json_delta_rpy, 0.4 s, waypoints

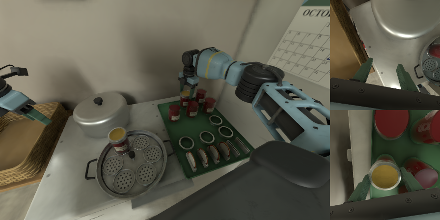R 653 -389 100, 1 0 -100, -98 -20 -1, 70. L 604 255 205, 14 -11 -98, -67 -74 -1, 58. Base. Camera 174 -33 496, 67 -30 -68, -41 -91 0

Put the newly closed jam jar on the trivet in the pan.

{"right": {"position": {"x": 1.8, "y": -0.8, "z": -2.0}, "rotation": {"roll": 0.2, "pitch": 0.4, "yaw": -1.7}, "grip": 0.55}, "left": {"position": {"x": 2.8, "y": -1.0, "z": -0.5}, "rotation": {"roll": 0.0, "pitch": 0.1, "yaw": 0.0}}, "base": {"forward": 0.1, "left": 0.1, "turn_left": 0.0}}
